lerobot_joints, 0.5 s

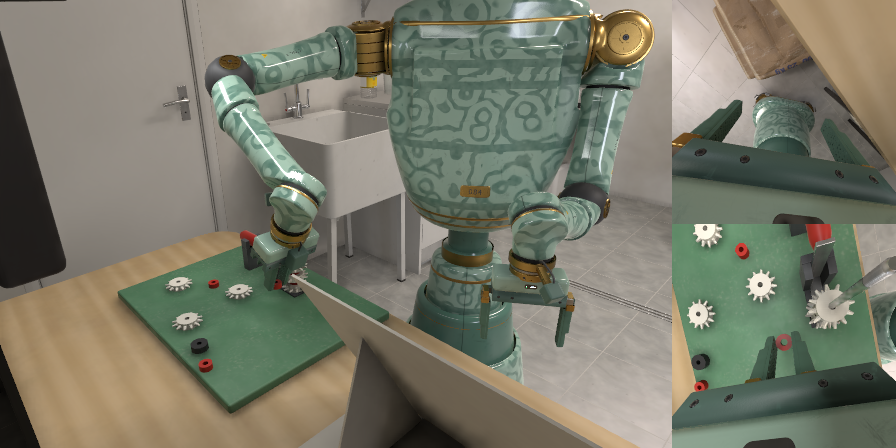R joints 89 49 -119 98 109 -99 28, 388 -359 83, -23 -35 -91, -82 57 0, 21. L joints 19 -4 -26 94 56 -139 80, 403 81 30, 0 0 -100, 0 -100 0, 110. Torso joints 389. Camera 1134 -51 538, -89 -22 -40, -23 97 -4
{"right_j1.pos": 88.5, "right_j2.pos": 49.4, "right_j3.pos": -119.0, "right_j4.pos": 98.3, "right_j5.pos": 108.8, "right_j6.pos": -98.7, "right_j7.pos": 28.5, "right_grip.pos": 19, "left_j1.pos": 18.8, "left_j2.pos": -4.1, "left_j3.pos": -25.7, "left_j4.pos": 94.1, "left_j5.pos": 56.0, "left_j6.pos": -139.3, "left_j7.pos": 80.1, "left_grip.pos": 100, "t1.pos": 389.4}

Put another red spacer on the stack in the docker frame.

{"right_j1.pos": 104.9, "right_j2.pos": 58.0, "right_j3.pos": -122.1, "right_j4.pos": 118.0, "right_j5.pos": 122.0, "right_j6.pos": -112.5, "right_j7.pos": 41.2, "right_grip.pos": 15, "left_j1.pos": 18.8, "left_j2.pos": -4.1, "left_j3.pos": -25.7, "left_j4.pos": 94.1, "left_j5.pos": 56.0, "left_j6.pos": -139.2, "left_j7.pos": 80.1, "left_grip.pos": 100, "t1.pos": 389.4}
